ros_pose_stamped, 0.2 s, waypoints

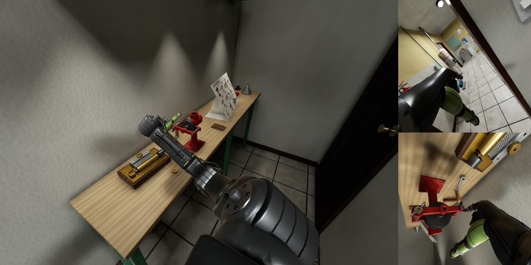R 516 -605 222, -3 -100 0, 65 -2 -76, 72, tips 15 -12 123, 16 106 124, 6 43 74, -10 40 66, -21 39 60. L 532 333 343, 46 1 -89, -89 -1 -46, 72, tips 15 13 123, 15 -106 124, 6 -43 74, -10 -40 66, -22 -39 59. Base. Head -60 34. Camera 67 -76 613, 41 -72 -56, -87 -50 0
right_pose: {position: {x: 0.5162, y: -0.6050, z: 0.2221}, orientation: {x: 0.253, y: 0.659, z: -0.669, w: 0.233}}
right_gripper: {position: 0.0719}
right_thumb: {thumb_x: 0.0152, thumb_y: -0.0123, thumb_z: 0.1230}
right_index: {index_x: 0.0157, index_y: 0.1060, index_z: 0.1235}
right_middle: {middle_x: 0.0064, middle_y: 0.0433, middle_z: 0.0738}
right_ring: {ring_x: -0.0097, ring_y: 0.0403, ring_z: 0.0658}
right_little: {little_x: -0.0210, little_y: 0.0387, little_z: 0.0600}
left_pose: {position: {x: 0.5324, y: 0.3334, z: 0.3426}, orientation: {x: -0.690, y: 0.684, z: -0.167, w: 0.169}}
left_gripper: {position: 0.0722}
left_thumb: {thumb_x: 0.0150, thumb_y: 0.0126, thumb_z: 0.1229}
left_index: {index_x: 0.0151, index_y: -0.1058, index_z: 0.1236}
left_middle: {middle_x: 0.0063, middle_y: -0.0435, middle_z: 0.0741}
left_ring: {ring_x: -0.0098, ring_y: -0.0401, ring_z: 0.0660}
left_little: {little_x: -0.0215, little_y: -0.0394, little_z: 0.0595}
base: {forward: 0.0000, left: 0.0000, turn_left: 0.000}
head: {pan: -1.048, tilt: 0.594}

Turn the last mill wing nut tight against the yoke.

right_pose: {position: {x: 0.5011, y: -0.6052, z: 0.2270}, orientation: {x: 0.253, y: 0.659, z: -0.669, w: 0.232}}
right_gripper: {position: 0.0716}
right_thumb: {thumb_x: 0.0152, thumb_y: -0.0123, thumb_z: 0.1233}
right_index: {index_x: 0.0152, index_y: 0.1055, index_z: 0.1239}
right_middle: {middle_x: 0.0064, middle_y: 0.0432, middle_z: 0.0736}
right_ring: {ring_x: -0.0097, ring_y: 0.0403, ring_z: 0.0654}
right_little: {little_x: -0.0207, little_y: 0.0386, little_z: 0.0600}
left_pose: {position: {x: 0.5324, y: 0.3330, z: 0.3427}, orientation: {x: -0.690, y: 0.684, z: -0.167, w: 0.169}}
left_gripper: {position: 0.0723}
left_index: {index_x: 0.0151, index_y: -0.1066, index_z: 0.1235}
left_middle: {middle_x: 0.0063, middle_y: -0.0435, middle_z: 0.0733}
left_little: {little_x: -0.0214, little_y: -0.0394, little_z: 0.0596}
head: {pan: -1.047, tilt: 0.594}
